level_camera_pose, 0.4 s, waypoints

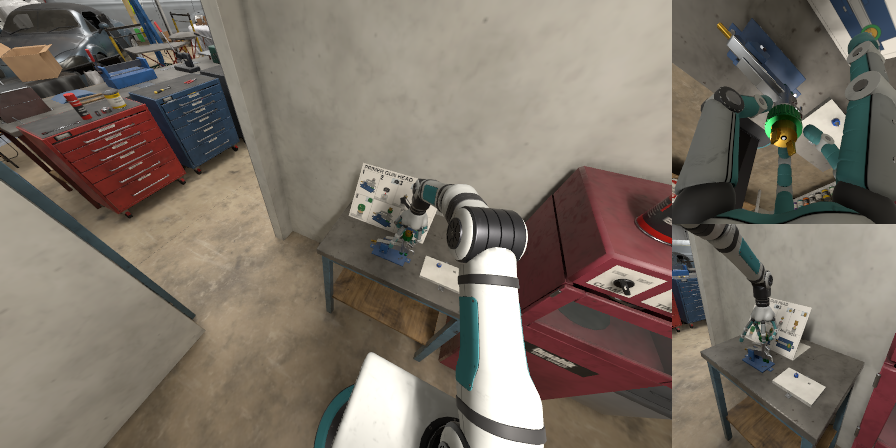R 311 749 608, 0 100 0, 80 0 -60, 52, tips 0 -34 146, 97 -31 141, 20 27 146, -19 28 147, -96 -32 141. Base. Camera 922, 0 74 67, 100 0 0
R578687402500600500580500440052t500500500i500500500m500500500r500500500l500500500 B500500500

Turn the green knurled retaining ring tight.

R578687402500600500598500522054i514495489m501501500r498500500l485496490
